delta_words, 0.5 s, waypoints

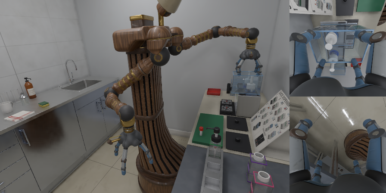R -125 639 722, 0 100 0, 37 0 93, 195, tips 0 -110 179, 109 0 179, 0 109 179, -109 0 179. L 779 338 1228, 3 100 1, -95 3 -32, 138, tips 0 81 179, 80 -3 179, 6 -76 179, -77 12 179. Base. Camera 695, -3 36 93, 100 9 0

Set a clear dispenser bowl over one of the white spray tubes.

R up 1 away 1 tipaway 0t500500500i500500500m500500500r500500500 L left 1 down 6 away 1 tipaway 0 open 57t500542489i551530481m468445481r447464482 B500500500
